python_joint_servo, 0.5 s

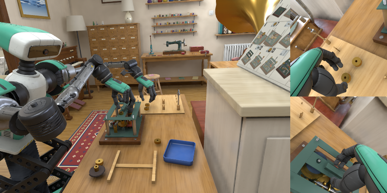R joints 107 28 -72 113 59 -101 77, 524 -9 119, 0 -1 -100, 100 -1 0, 29, tips 15 25 124, 24 69 125, 6 69 125, -10 41 64, -22 40 56. L joints 107 67 -83 103 84 -59 12, 608 250 52, 0 0 -100, -90 44 0, 36, tips 15 -21 124, 24 -72 125, 7 -72 126, -10 -40 66, -21 -39 59. Torso joints 115. Base. Camera 690 -790 435, -8 94 -33, 100 7 -6
right.servo_j([1.873, 0.489, -1.262, 1.974, 1.029, -1.763, 1.345])
right.gripper.move(0.029)
right.move_thumb(0.015, 0.025, 0.124)
right.move_index(0.024, 0.069, 0.125)
right.move_middle(0.006, 0.069, 0.125)
right.move_ring(-0.010, 0.041, 0.064)
right.move_little(-0.022, 0.040, 0.056)
left.servo_j([1.861, 1.165, -1.448, 1.795, 1.465, -1.034, 0.204])
left.gripper.move(0.036)
left.move_thumb(0.015, -0.021, 0.124)
left.move_index(0.024, -0.072, 0.125)
left.move_middle(0.007, -0.072, 0.126)
left.move_ring(-0.010, -0.040, 0.066)
left.move_little(-0.021, -0.039, 0.059)
torso.move(0.115)
base.move(0.000, 0.000, 0.000)

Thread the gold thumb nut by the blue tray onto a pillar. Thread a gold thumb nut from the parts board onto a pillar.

right.servo_j([1.913, 0.506, -1.198, 1.910, 1.087, -1.753, 1.212])
right.move_middle(0.007, 0.069, 0.125)
right.move_ring(-0.010, 0.040, 0.066)
right.move_little(-0.021, 0.040, 0.059)
